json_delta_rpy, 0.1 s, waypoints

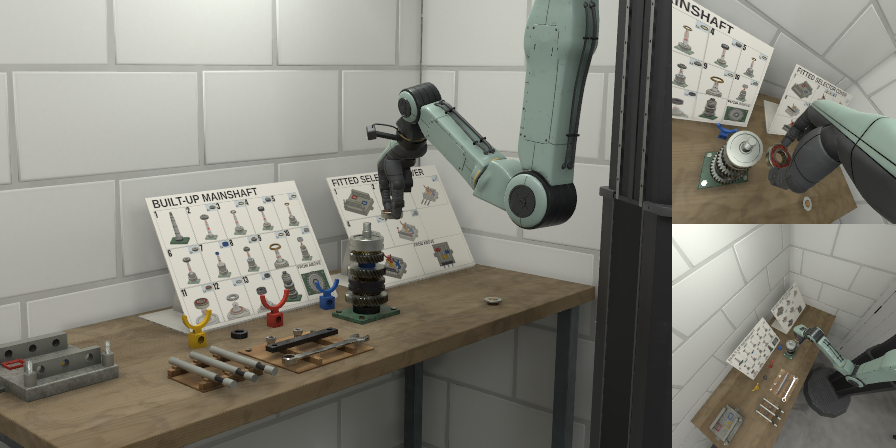R 276 -405 1057, -1 -1 -100, 8 -100 1, 25, tips 20 25 149, 20 85 150, 8 54 75, -14 52 67. Base. Camera 667 1478 1362, -14 -97 -17, -99 14 0

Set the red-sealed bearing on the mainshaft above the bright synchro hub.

{"arm": {"position": {"x": 11.4, "y": -2.8, "z": 1.1}, "rotation": {"roll": 0.4, "pitch": -0.2, "yaw": 0.9}, "grip": 0.08, "thumb": {"thumb_x": 1.0, "thumb_y": 16.4, "thumb_z": -3.0}, "index": {"index_x": 2.3, "index_y": -16.4, "index_z": -3.7}, "middle": {"middle_x": 0.0, "middle_y": -0.8, "middle_z": 0.6}, "ring": {"ring_x": -0.1, "ring_y": 0.2, "ring_z": 0.0}}, "base": {"forward": 0.2, "left": 0.0, "turn_left": 0.0}}
